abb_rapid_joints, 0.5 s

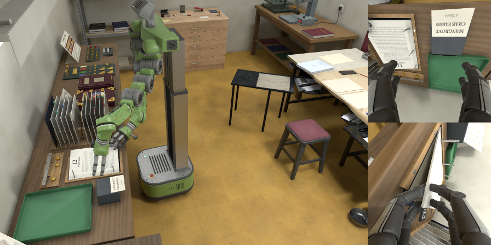R joints -75 20 16 55 -42 -55 71, 398 406 31, 77 50 -40, 24 35 90, 0, tips 18 -8 146, 18 6 145, -18 5 145, -18 -8 147. L joints 59 75 5 23 67 -130 -103, 485 700 200, 28 -19 -94, 13 98 -16, 126, tips 18 74 147, 18 -74 147, -18 -74 147, -18 74 147. Torso joints 686. Base. Camera 401 1860 1208, -24 -77 -58, -95 31 -1
T_ROB_R: MoveAbsJ [-75.3,20.0,16.1,54.5,-41.7,-55.3,70.8], vmax, fine, tool0;
T_ROB_R: g_MoveTo 0.0;
T_ROB_R: Set_thumb [18.1,-7.8,146.4];
T_ROB_R: Set_index [18.4,5.6,145.3];
T_ROB_R: Set_middle [-18.4,5.0,145.2];
T_ROB_R: Set_ring [-18.4,-8.2,146.7];
T_ROB_L: MoveAbsJ [58.7,75.3,4.7,23.3,67.0,-129.8,-103.1], vmax, fine, tool0;
T_ROB_L: g_MoveTo 126.1;
T_ROB_L: Set_thumb [18.4,74.0,146.6];
T_ROB_L: Set_index [18.4,-74.1,146.5];
T_ROB_L: Set_middle [-18.4,-74.1,146.5];
T_ROB_L: Set_ring [-18.4,74.0,146.6];
Set_torso [686.0];
Set_base [0.0,0.0,0.0];

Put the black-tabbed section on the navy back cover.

T_ROB_R: MoveAbsJ [-76.1,17.7,17.8,56.7,-39.1,-58.2,69.6], vmax, fine, tool0;
T_ROB_R: Set_thumb [17.8,-0.3,142.5];
T_ROB_R: Set_index [18.4,-5.9,139.2];
T_ROB_R: Set_middle [-18.4,-7.0,138.7];
T_ROB_R: Set_ring [-18.4,4.2,140.2];
T_ROB_L: MoveAbsJ [58.7,74.6,5.6,23.5,67.5,-130.4,-102.6], vmax, fine, tool0;
T_ROB_L: Set_ring [-18.4,74.1,146.5];
